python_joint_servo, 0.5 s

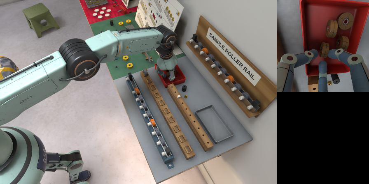R joints -11 69 32 -4 62 44, 712 130 37, 16 -1 -99, 84 -52 14, 21, tips 0 -20 147, 17 11 147, -14 8 145. Torso joints 272. Base. Camera 363 -402 778, 19 55 -81, 92 -39 -5
arm.servo_j([-0.189, 1.206, 0.562, -0.077, 1.082, 0.766])
arm.gripper.move(0.021)
arm.move_thumb(0.000, -0.020, 0.147)
arm.move_index(0.017, 0.011, 0.147)
arm.move_middle(-0.014, 0.008, 0.145)
torso.move(0.272)
base.move(0.000, 0.000, 0.000)

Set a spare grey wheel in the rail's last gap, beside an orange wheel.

arm.servo_j([-0.190, 1.173, 0.574, -0.077, 1.104, 0.765])
arm.gripper.move(0.023)
arm.move_thumb(0.000, -0.019, 0.147)
arm.move_index(0.017, 0.010, 0.147)
arm.move_middle(-0.017, 0.009, 0.146)
